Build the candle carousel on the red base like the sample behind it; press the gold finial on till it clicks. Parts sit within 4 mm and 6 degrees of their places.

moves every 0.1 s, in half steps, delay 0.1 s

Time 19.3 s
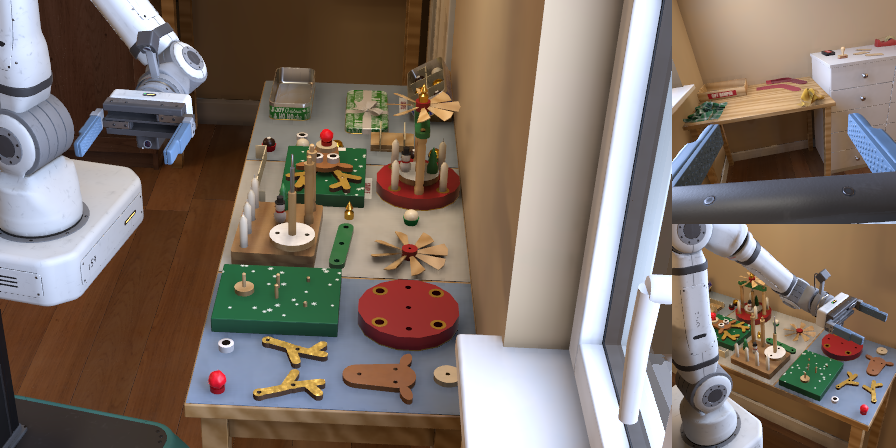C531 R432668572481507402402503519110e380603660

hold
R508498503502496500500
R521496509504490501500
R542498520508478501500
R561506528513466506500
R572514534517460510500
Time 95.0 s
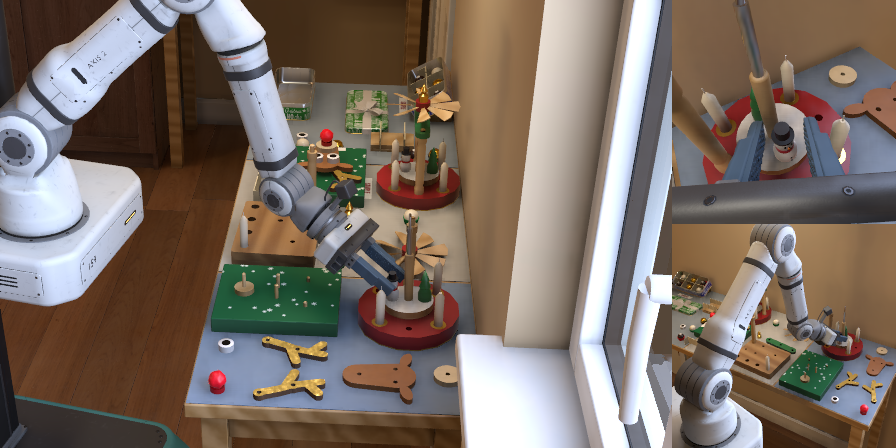C531 R527748618576550458451501413033e449632649

hold
R495482503
R489466509
R473450519500502500500
R458448529502506502497
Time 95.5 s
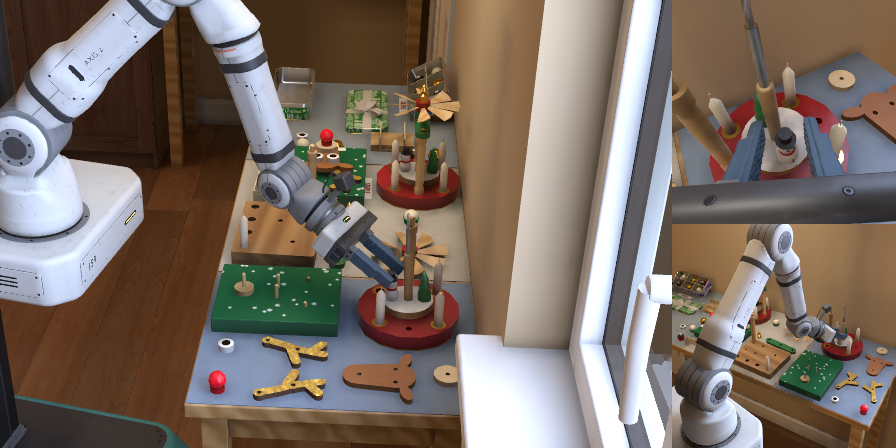C531 R525742620575550457450501413033e444628651

R439460544503512505500
R423476558505516505500
R416490565505520507500
R414494567507524507500
R414498567509528507500
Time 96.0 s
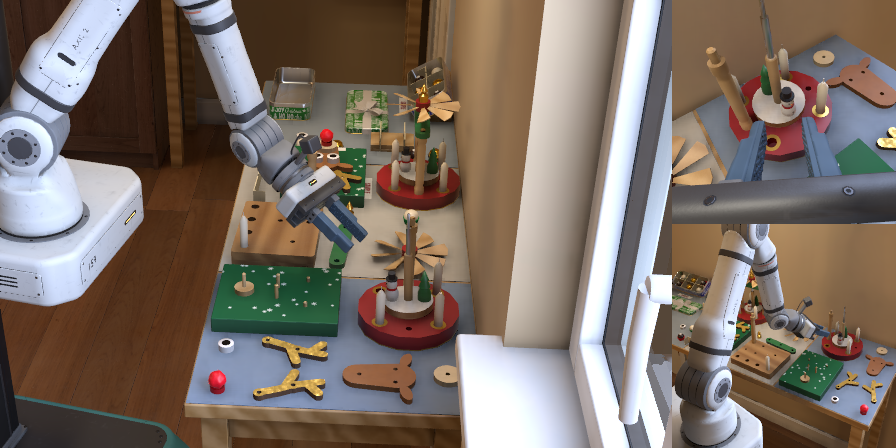C531 R509736632568554451440502420030e434620660

R412500567509530509500
R412500567509530509500
R412500567509530509500
R412502567509530509500
R412506567509530509500
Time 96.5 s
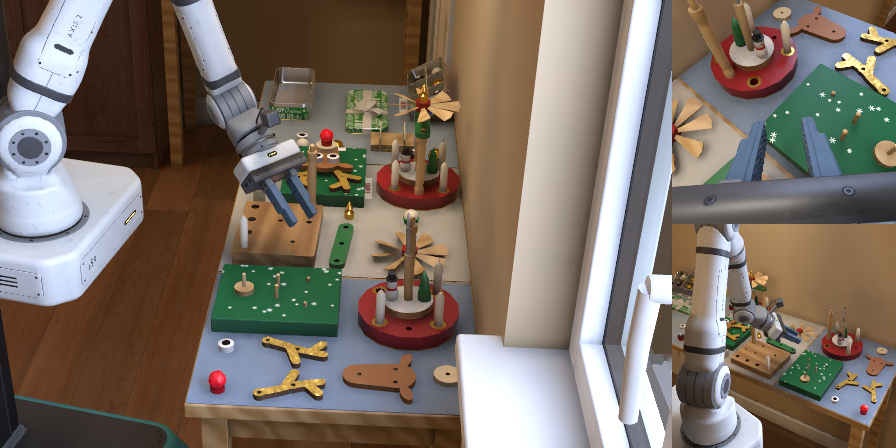C531 R487736649550562440422503437030e423614673

R410508569509528509500
R412512567507524509500
R422518556505520507500
R438524544505516505500
R458526527503512505500
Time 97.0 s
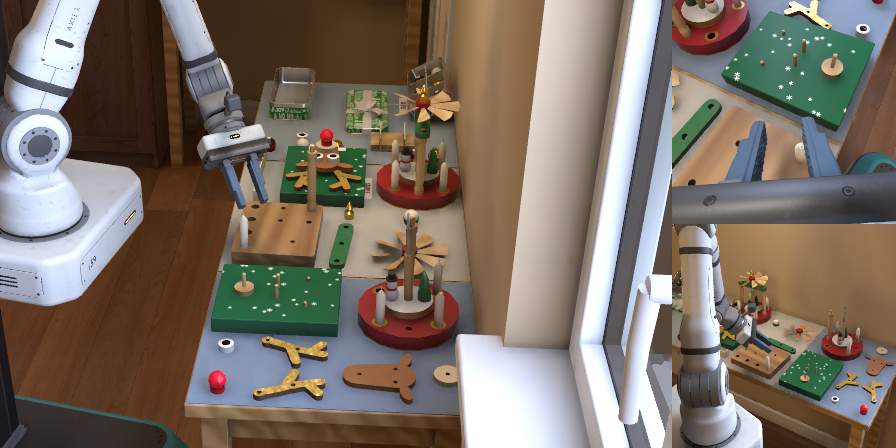C531 R467738664534568435411501455030e416613683

R476526513
R492520503
R498512498502502500500
R500506498
hold
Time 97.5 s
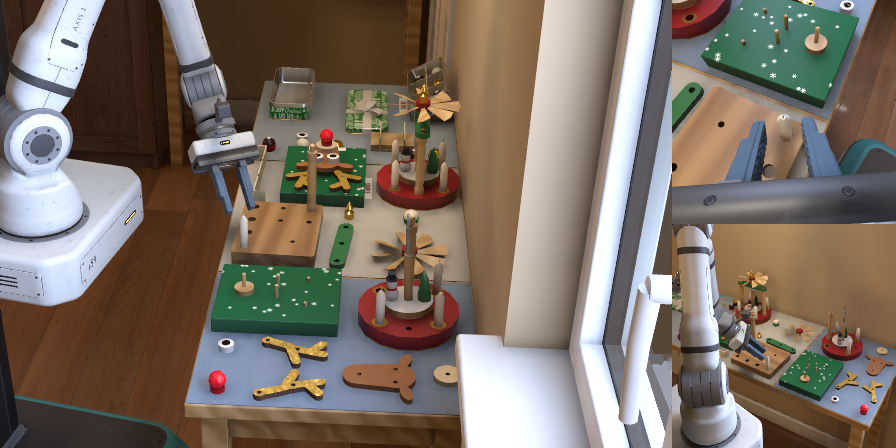C531 R462743667530570435409500459030e418615687

hold
hold
hold
R506512489
R511524479
R512532473
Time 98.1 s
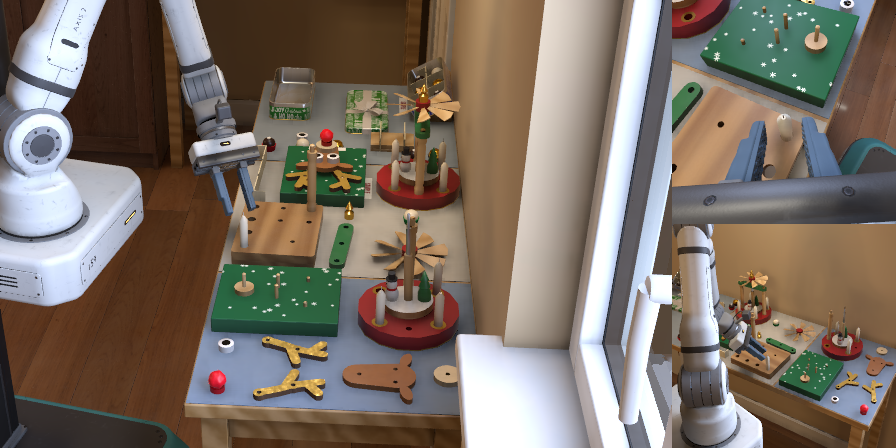C531 R463745666530570435409500459030e421616688

R509528479
R506518487
R503508492
hold
hold
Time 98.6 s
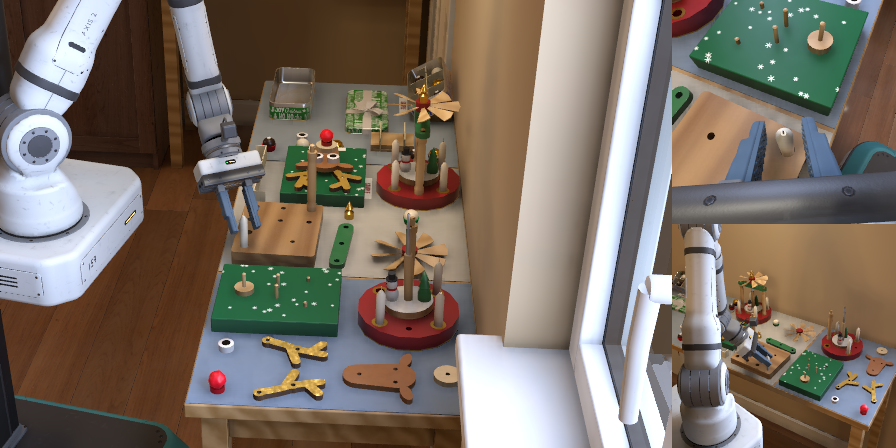C531 R465750662530570435409500459030e426619688

R500500500
R500500500498500500479
R500500500
hold
hold
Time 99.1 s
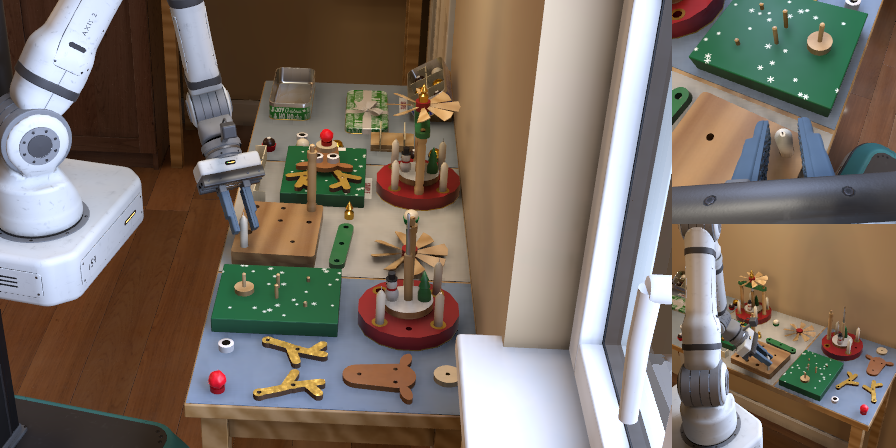C531 R465750662530569434409500459015e426619688

hold
hold
hold
R500500500500500500496
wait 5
R500482500
R505464497
R528456484
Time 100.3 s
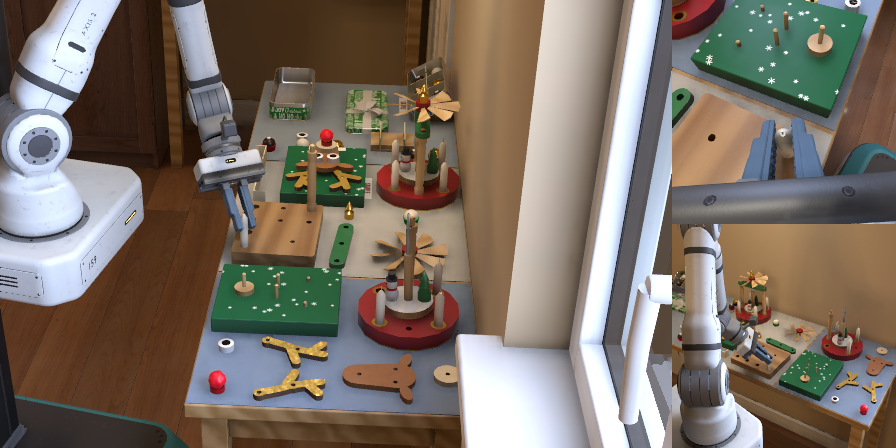C531 R465748662530569434409500459013e425619688

R557462465500498500500
R585476451
R596486444500498500500
R603492441500498500500
R605496442500496500500
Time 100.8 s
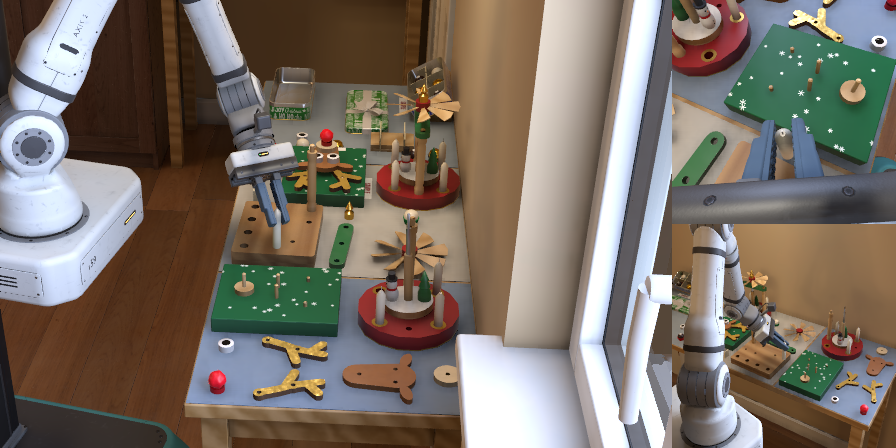C531 R485741650530570435409499458013e427617676

R605498442
R605500442500496498500
R605502442
R601504441500496500500
R589506452
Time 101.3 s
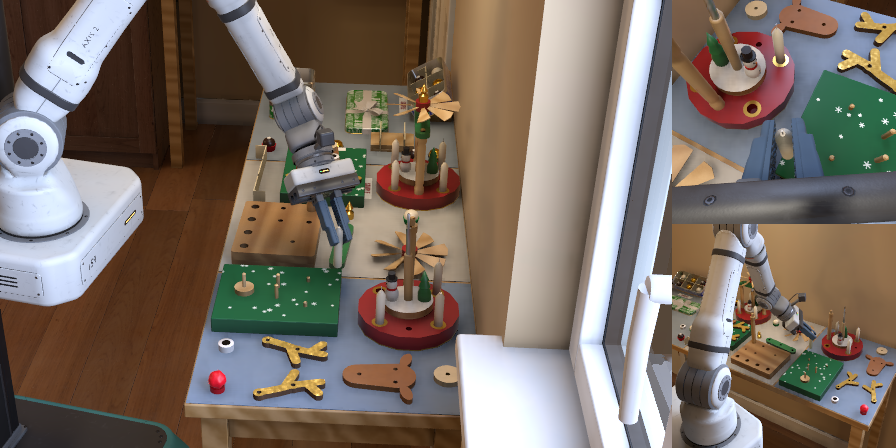C531 R508741637531570436410500456013e436622669

R572508461
R550508474
R533510482
R517508490
R509506495
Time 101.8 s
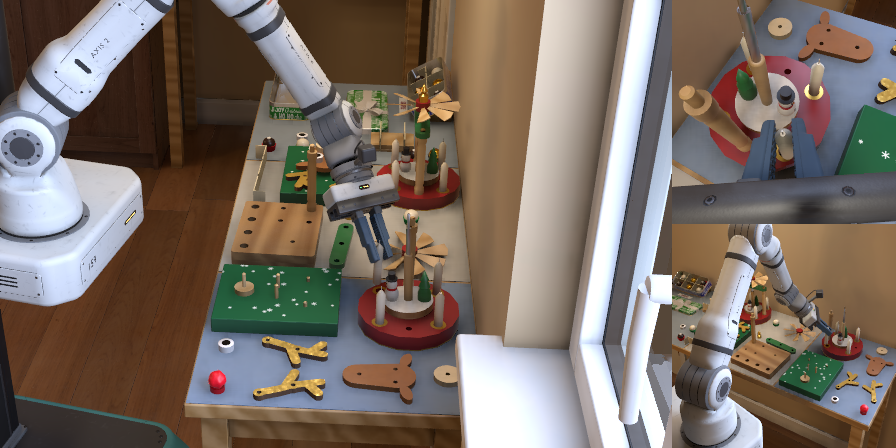C531 R522743628532570436411500455013e446629664

hold
R500502500
hold
hold
R500502500500500498500
R500506500
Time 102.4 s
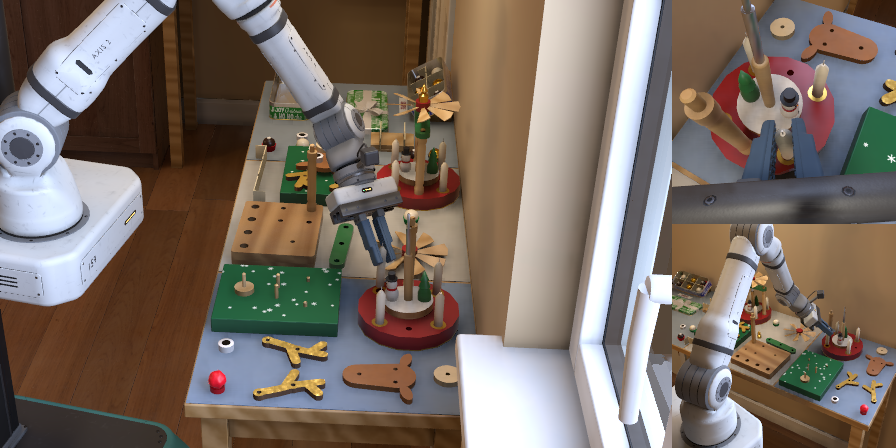C531 R523744628532570436411500455013e446630664

R500510500498500498500
R500512500
R500512500
R500512500
R500512500
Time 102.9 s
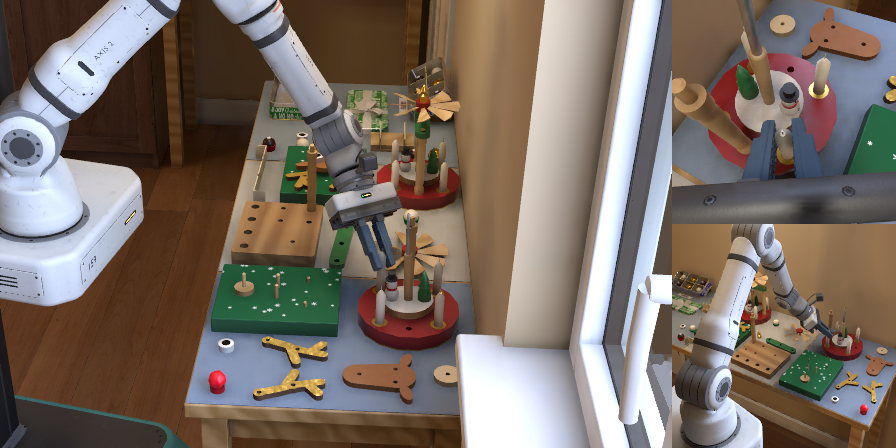C531 R523747628533569436411501455013e448631664

R500512500
R500514500
R500514500
R500514500
R500514500
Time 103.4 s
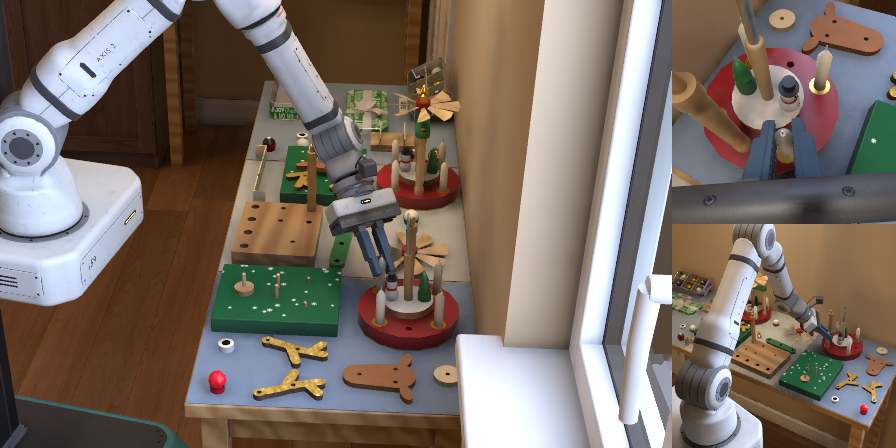C531 R523749628533569436411500455013e450633664

R500516500
R500516500
hold
hold
R502502500502500500500
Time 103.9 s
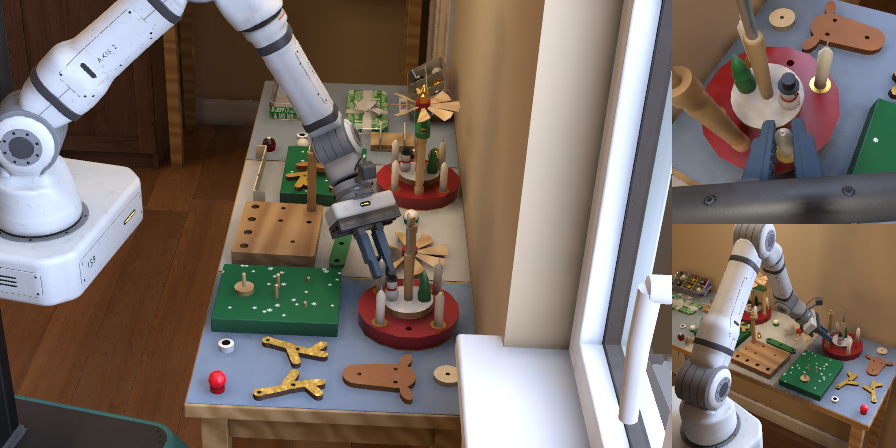C531 R523750628533568435411501455013e451634664

hold
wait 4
R500500500500500500500
hold
hold
hold
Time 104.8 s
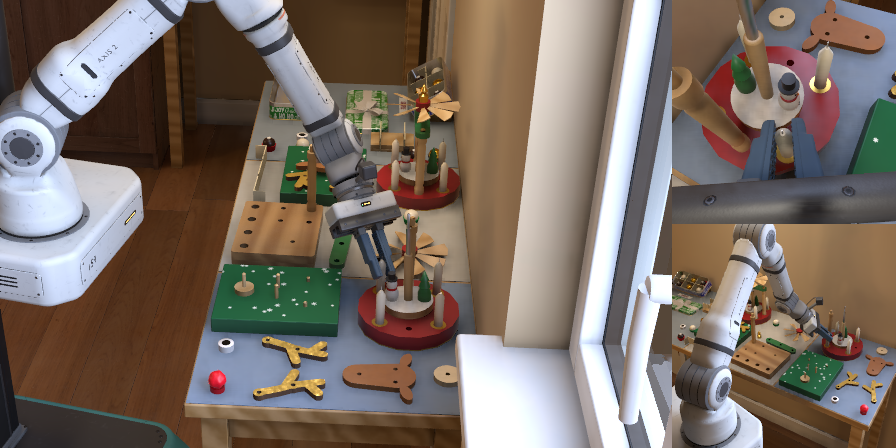C531 R523750628533569435411501455013e450633664

R500500500500500500517
hold
hold
hold
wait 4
R495488509502498500500
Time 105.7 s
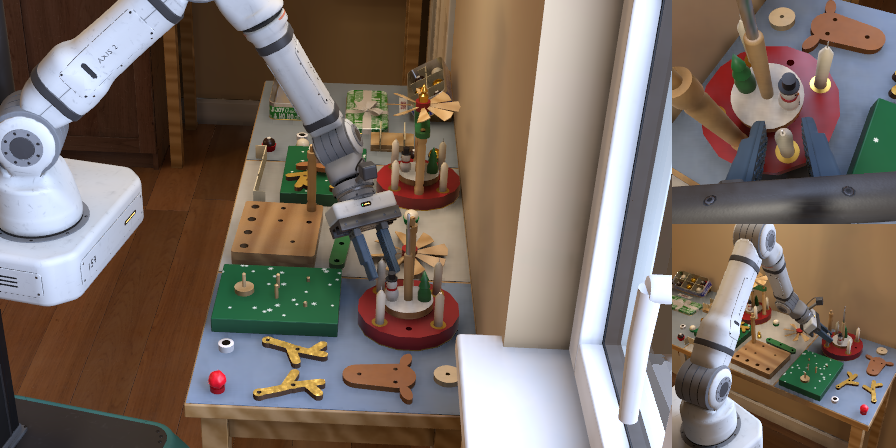C531 R523750628533569435411501455030e450633664

R489474523
R478454539500498500500
R472446555500494500503
R462444570500488500500
R457450579500482500500
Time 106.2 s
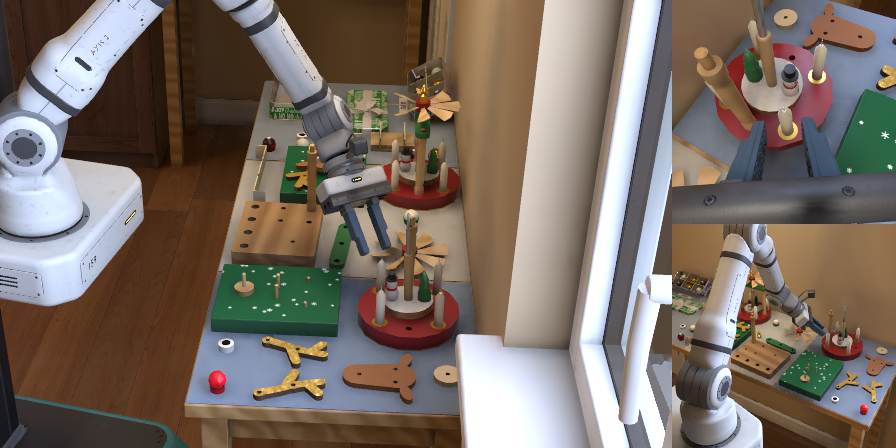C531 R517740639536569438413501451033e441625669

R454454585500478500500
R454456587500476502500
R454456589500472502500
R454458589500470500500
R454460589502470500500
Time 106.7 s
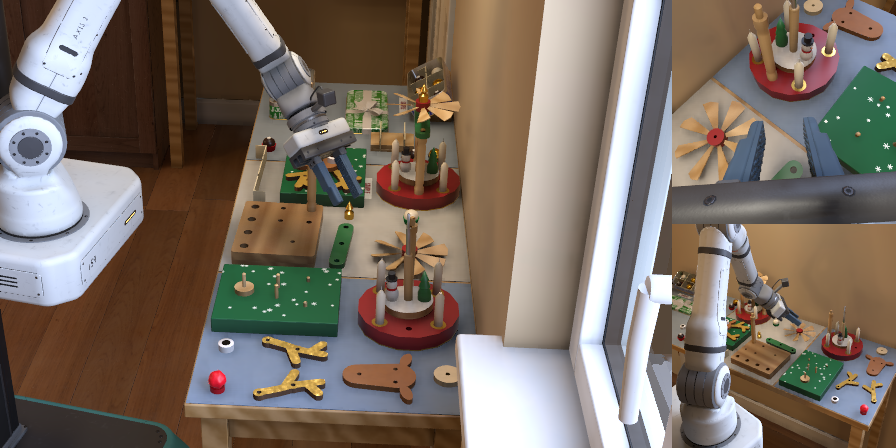C531 R507730658547569445424500435033e427616674

R454460589502470502500
R453462591500470502500
R453466593500470500500
R453472595500472500500
R455480595502474500500
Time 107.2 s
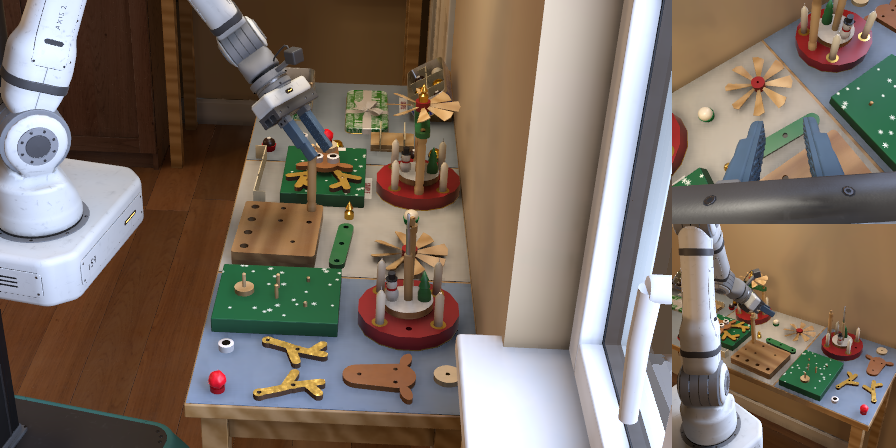C531 R494720684561569461446500416033e406608677

R465500582502480502500
R479520566500484502500
R495532538500490502500
R502530516502494500500
R504520503
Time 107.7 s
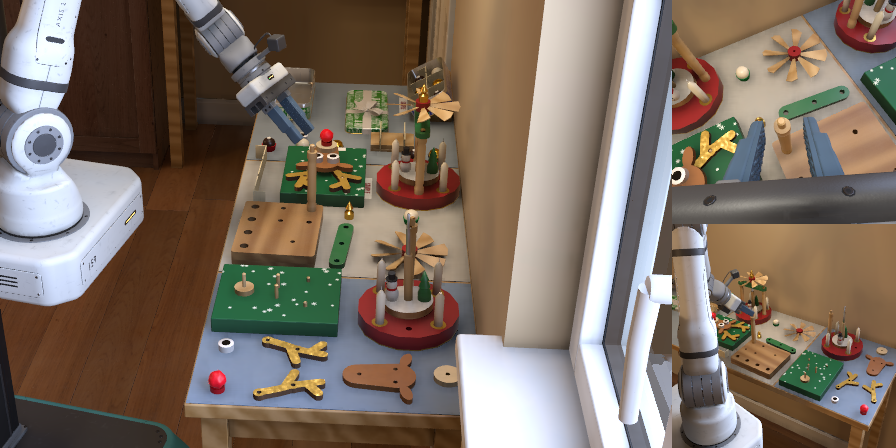C531 R490723697564570468456500410033e405609681

R504512501500498500500
hold
hold
hold
R509514495
R519528491500500498500
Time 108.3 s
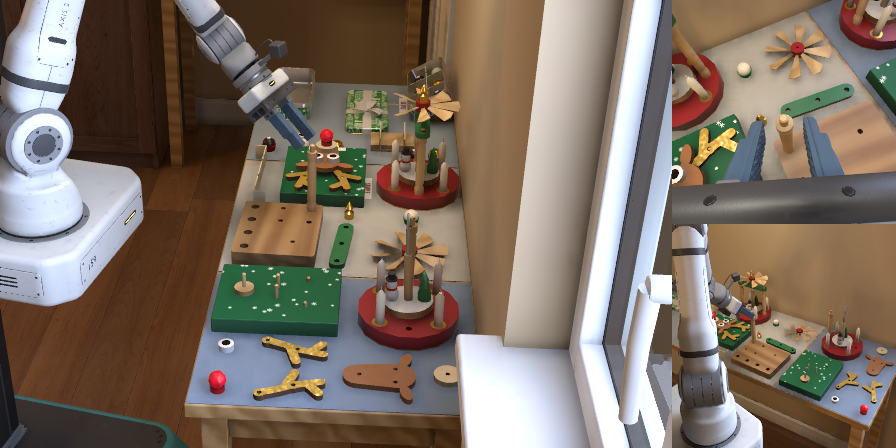C531 R490725697565570469457500410033e407610682

R526534487
R521528491
R513516494
R506510497
hold
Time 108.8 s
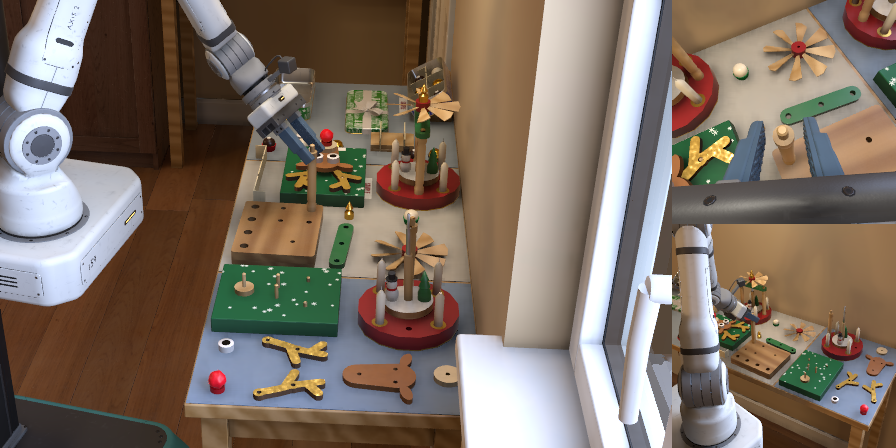C531 R495732695565570469457500410033e415613685

hold
hold
R500500500500500500477
hold
hold
hold
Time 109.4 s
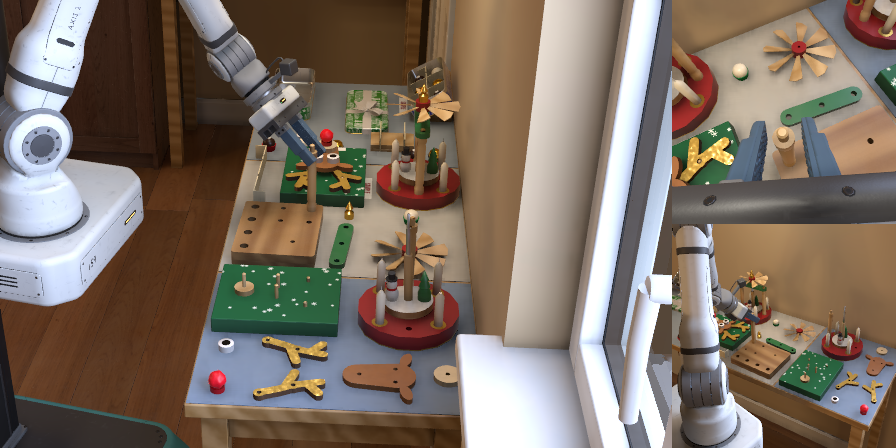C531 R495732695565569470457501410025e415613685

hold
hold
hold
R500498500500500500494
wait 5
R500480500
R501460492
R508448459502500500500
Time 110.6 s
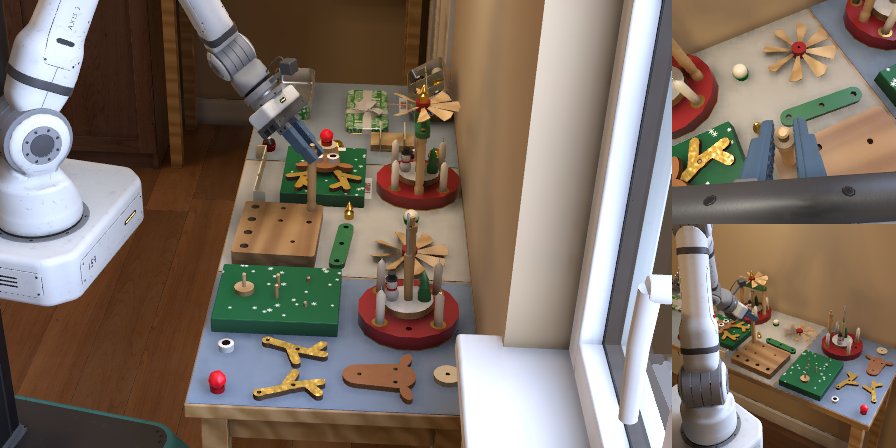C531 R495730695565569469457500410016e412611683

R515454421506500503500
R522462396507496505500
R523470388507494507500
R523476388505490507500
R525478388503486505500
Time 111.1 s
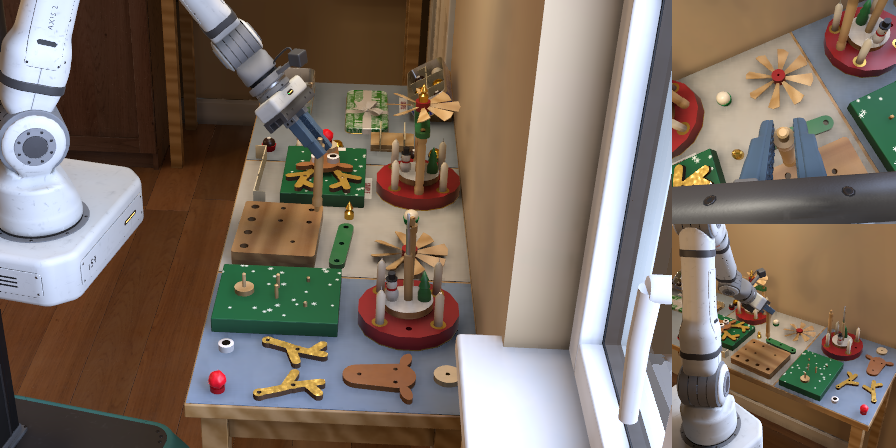C531 R499720674563574475460504408016e404606668

R529478389503480505500
R533476391502476502500
R541476394502474500500
R544478397500470498500
R550476398499466496500
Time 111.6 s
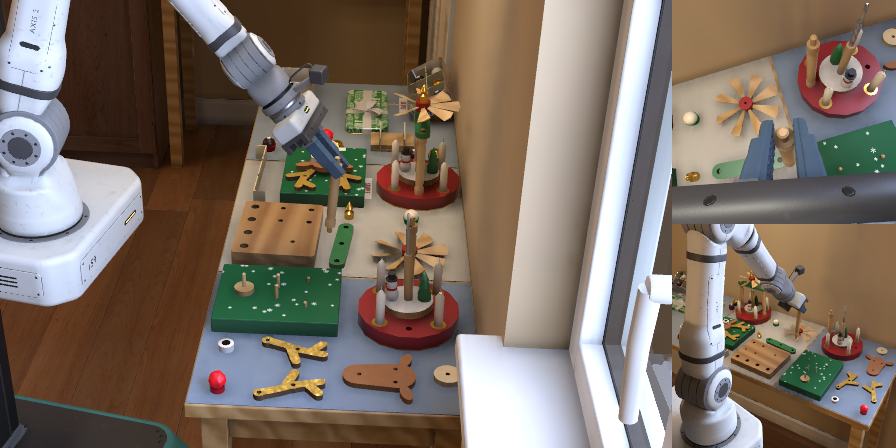C531 R507715647565576490478506403016e403606658

R554474400495464493500
R557474405493462489500
R558478411493462489500
R562486412493462489500
R562498414491462489500
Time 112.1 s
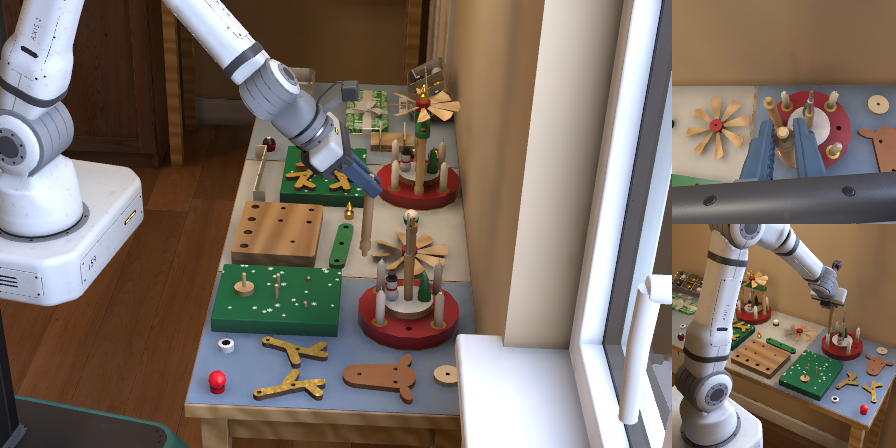C531 R519710625569572507508503400016e411609648

R560528417493464491500
R550554428497466494500
R535568452500470498500
R518566474502478500500
R505552493502486502500
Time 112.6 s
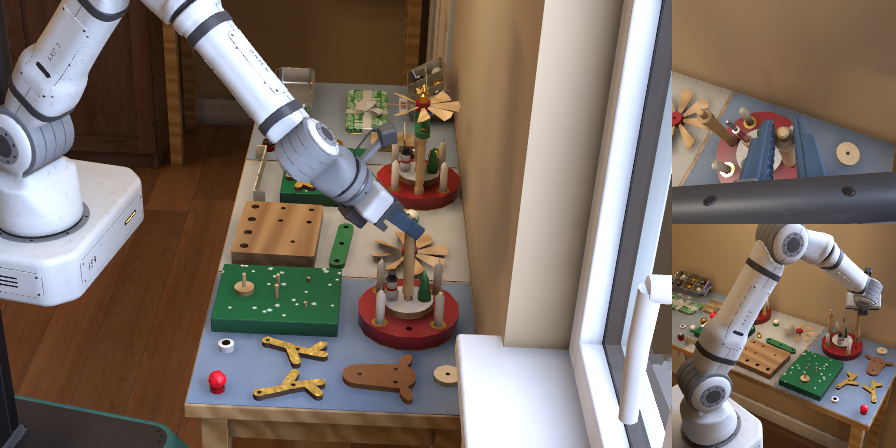C531 R533719606568568528540498408016e431624628

R500538498502490502500
R500522500
R500512500
R500504500500500500500
hold
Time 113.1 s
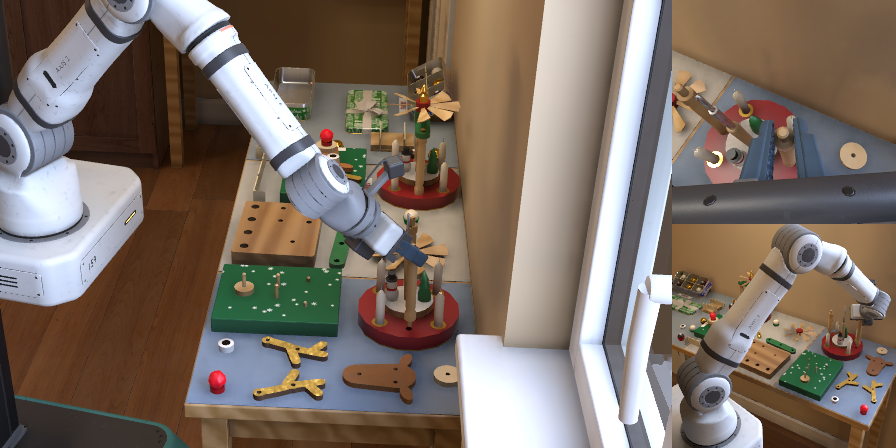C531 R533727606565568533545500411016e434628625

hold
hold
hold
R501502504502500502500
R501506506501500504500
R501510506
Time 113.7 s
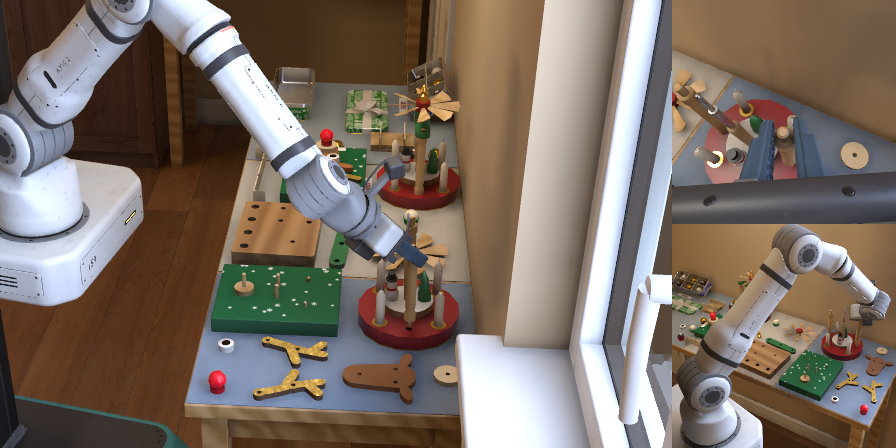C531 R534727606564569533545501411016e435628625

R500512502
R500512500
R500512500
R500512500
R500512500
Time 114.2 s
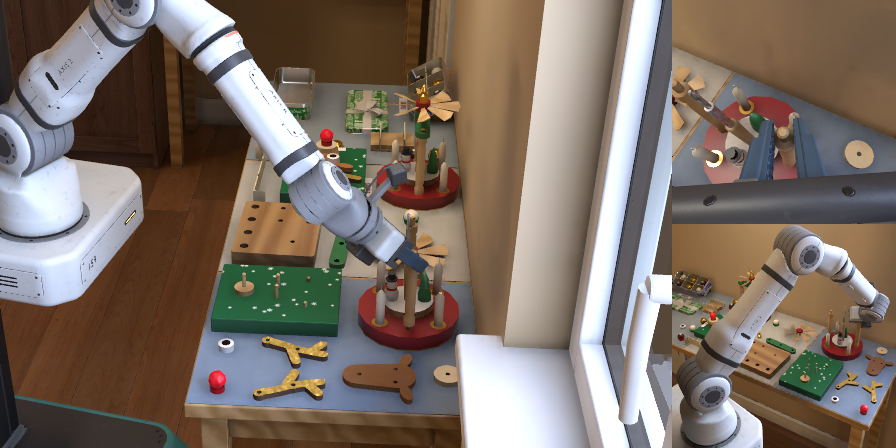C531 R534730606564569533545501411016e436629625

R500512500
R498510500
hold
hold
R500502500
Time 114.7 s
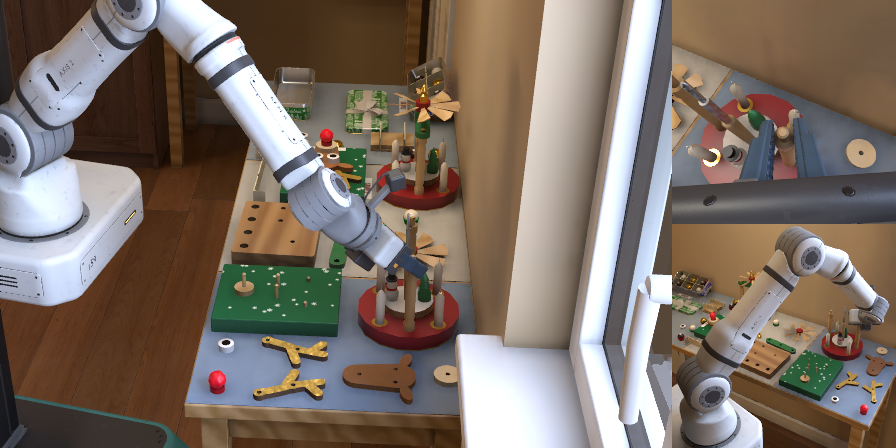C531 R534732606564569534545501411016e437630624

hold
R500502500500500502517
hold
hold
hold
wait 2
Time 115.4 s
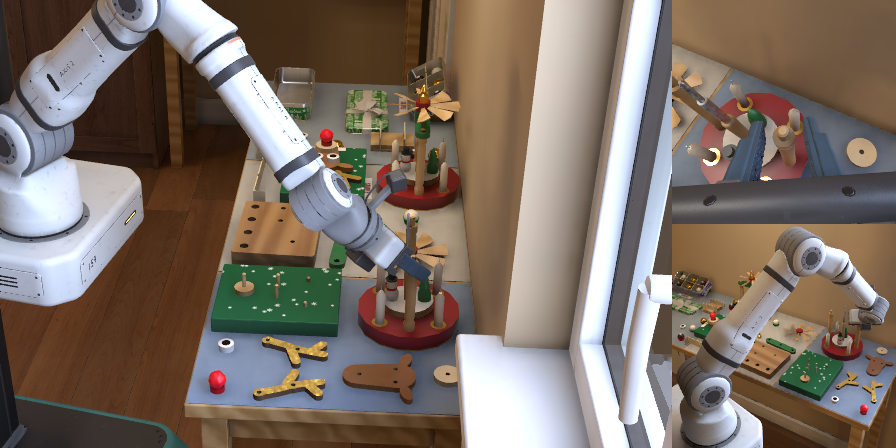C531 R534732606564570533545502411033e437631624

R494482497
R486464496
R471446506500496500500
R457446522500490500505
R442472553500482500500
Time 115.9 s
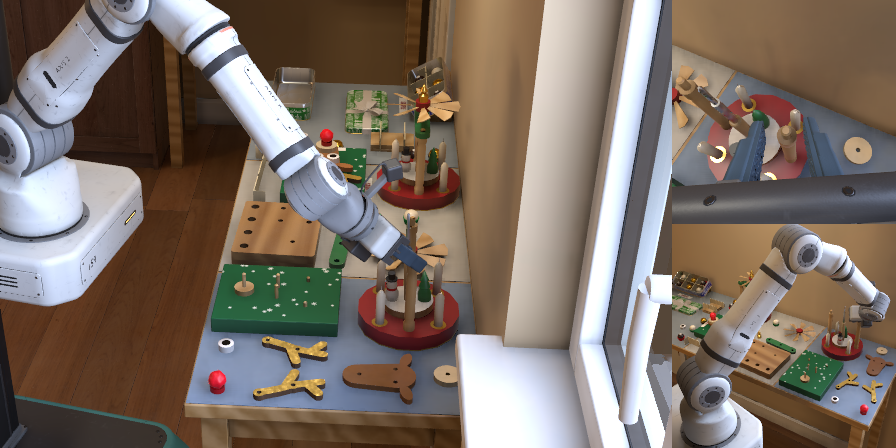C531 R530725607563570534547501412033e431625627

R434504582500472500500
R432528600500464500500
R438532601500460500500
R444532599500458500500
R454532601500458500500
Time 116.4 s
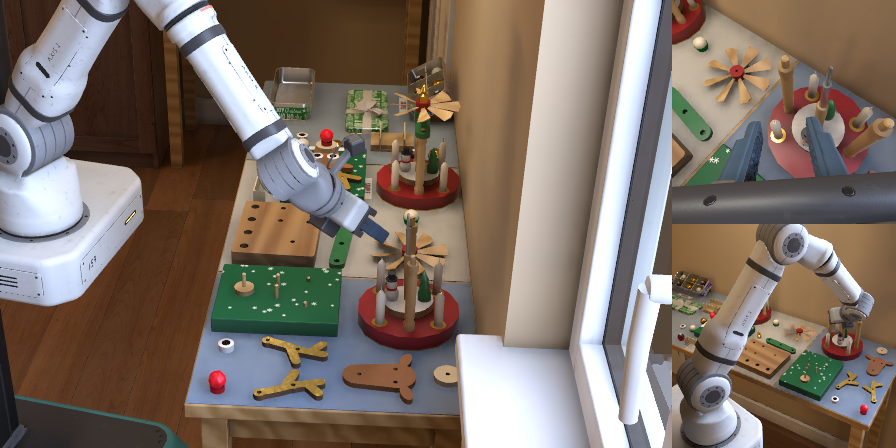C531 R514727628552569550568501427038e428621633

R464530600500458500500
R472530601500458500500
R482532603500456500500
R486538605500458500500
R490550602500460500500
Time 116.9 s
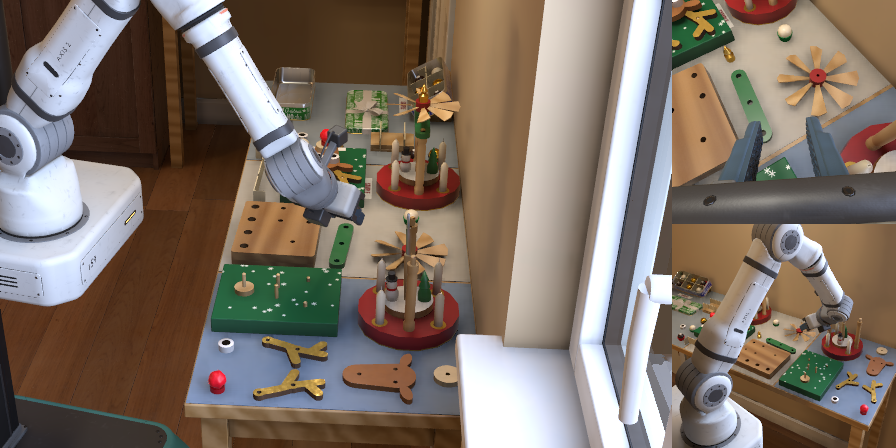C531 R507734651533569564588500453038e433622638

R491562594500462500500
R494568572500468500500
R496564548500478500500
R497550524500486500500
R498536512500492500500
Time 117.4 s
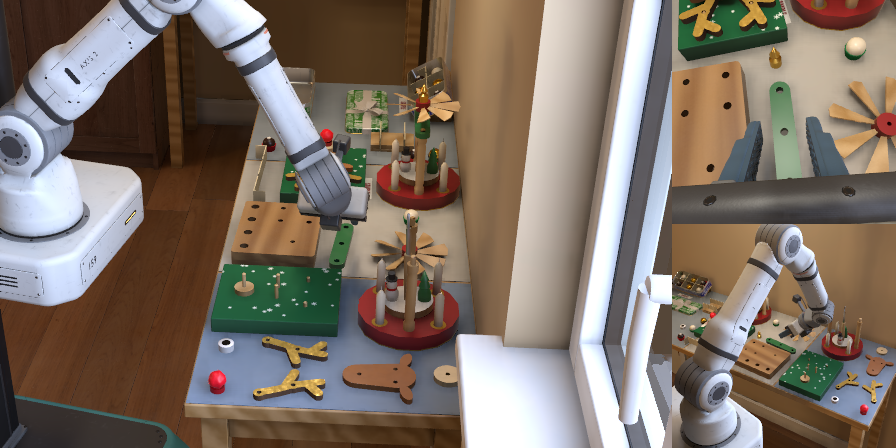C531 R506749671514570570598500481038e446632643

R499522506500496500500
R500512502
hold
R500500500
hold
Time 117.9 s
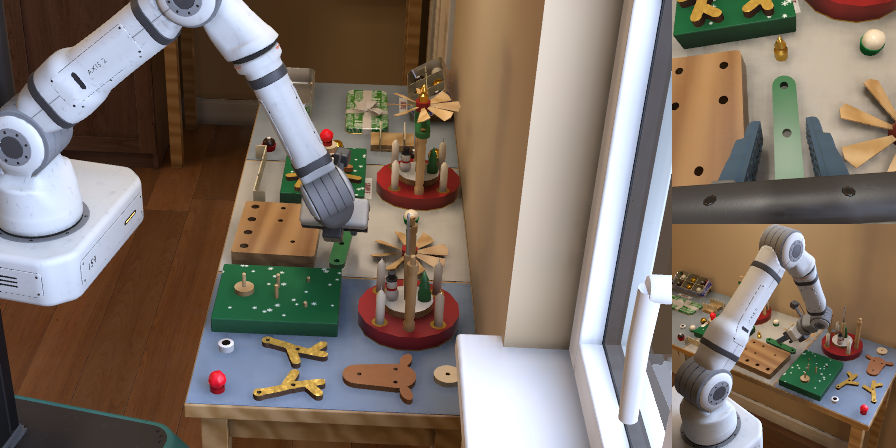C531 R505754673511570571599500485038e450635644

hold
R501514504
R503526510500502500500
R502536514
R502532514
R501526508
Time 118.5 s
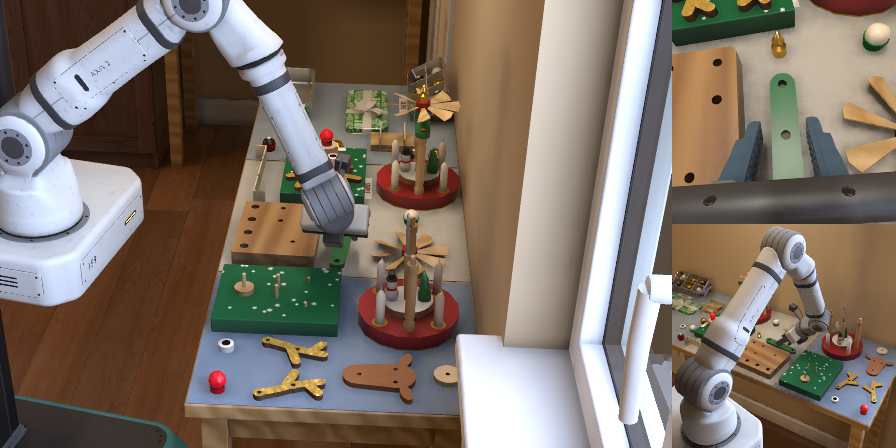C531 R506760675511570571599500484038e454639644

R501518506
R500510502
R500504502
hold
R500500500500500500481
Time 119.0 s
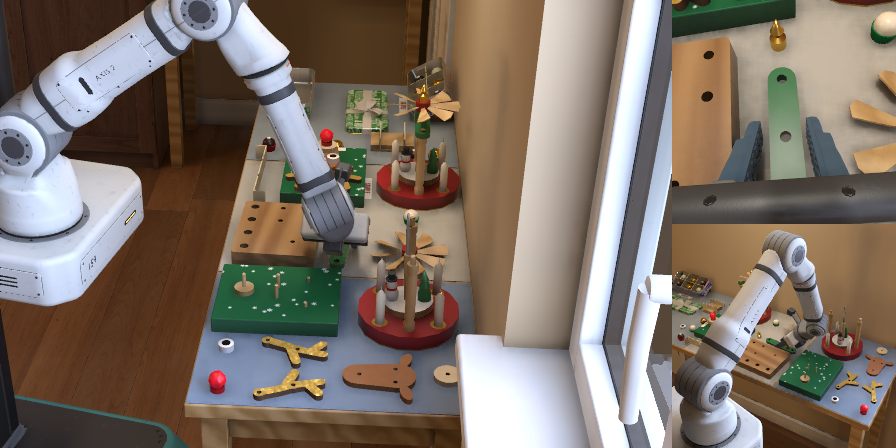C531 R506763676511570571599500484038e455641644

hold
hold
hold
hold
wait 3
R500482498
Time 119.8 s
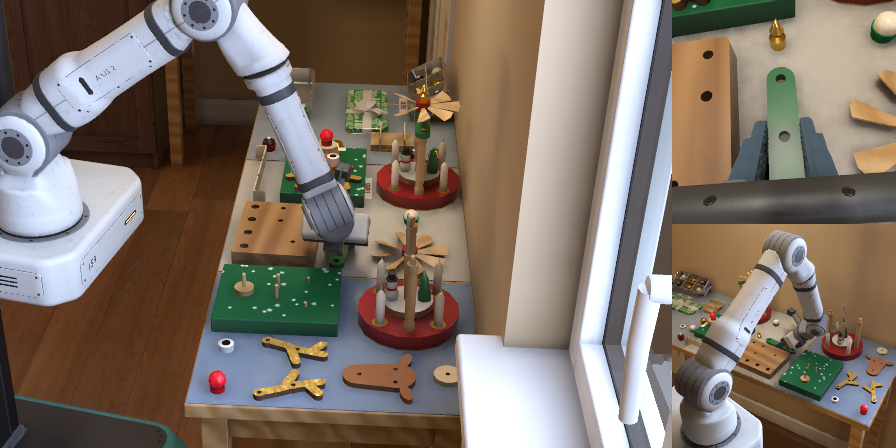C531 R506763676511570571599500484027e455641644

R501464490
R503442462
R507430432500498500500
R510424413502496500500
R510426409502494500500
